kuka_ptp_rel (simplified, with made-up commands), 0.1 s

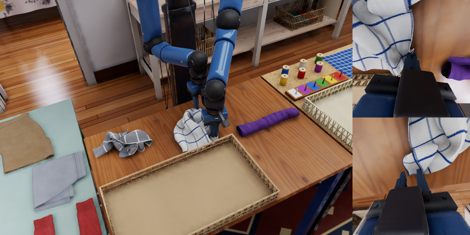R joints -15 -8 114 0 -104 15, 371 -137 44, 5 0 -100, 0 -100 0, 30. L joints -39 46 29 0 -74 -154, 527 -154 14, 2 -1 -100, 23 97 0, 2. Torso joints 705. Base. Camera 1200 -554 872, -67 24 -70, 40 91 -7

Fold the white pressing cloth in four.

R: PTP_REL {A1 0.06, A2 -0.12, A3 -0.31, A4 0.02, A5 0.41, A6 -0.29}
R: GRIP(28.0)
L: GRIP(0.0)
